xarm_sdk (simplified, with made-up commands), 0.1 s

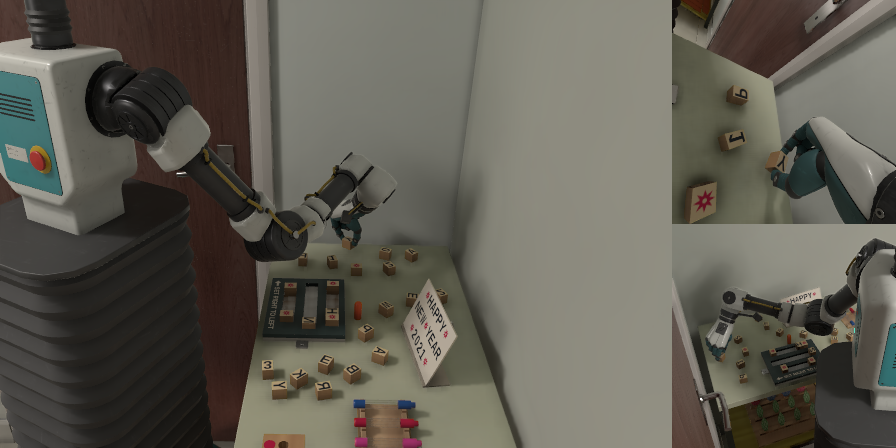R 511 -315 865, 25 -5 -97, 21 98 0, 12, tips 15 27 124, 15 64 125, 6 44 68, -10 40 60, -21 39 54. Base. Camera -671 -852 1583, 80 39 -46, 45 -89 2
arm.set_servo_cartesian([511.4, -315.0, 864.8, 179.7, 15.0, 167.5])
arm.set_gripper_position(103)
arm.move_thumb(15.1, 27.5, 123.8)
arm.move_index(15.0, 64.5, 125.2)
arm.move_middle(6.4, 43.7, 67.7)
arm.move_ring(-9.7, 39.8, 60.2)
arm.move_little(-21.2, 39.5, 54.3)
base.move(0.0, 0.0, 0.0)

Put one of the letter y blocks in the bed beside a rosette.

arm.set_servo_cartesian([478.1, -325.1, 889.5, 179.7, 15.0, 173.8])
arm.set_gripper_position(0)
arm.move_thumb(15.9, 40.0, 120.6)
arm.move_index(17.0, 50.9, 121.1)
arm.move_middle(6.4, 43.7, 65.1)
arm.move_ring(-9.8, 40.4, 58.4)
arm.move_little(-20.9, 39.9, 53.3)
base.move(0.1, 0.1, 0.0)
